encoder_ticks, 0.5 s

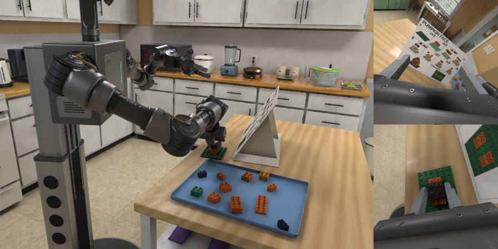R joints 62 6 -70 84 -61 -23 -108, 533 118 44, 16 60 -79, 97 -25 0, 39. L joints 6 62 32 143 -67 -21 -48, 484 394 318, 92 -28 -28, -15 -90 40, 110. Torso joints 769. Camera 477 -1080 537, -6 95 -32, 100 7 2
2757,2118,1247,3004,1353,1784,817,39,2120,2753,2411,3673,1281,1805,1499,110,769

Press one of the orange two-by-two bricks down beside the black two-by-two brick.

2778,2116,1256,3017,1324,1788,851,49,2120,2753,2411,3674,1281,1805,1499,110,769
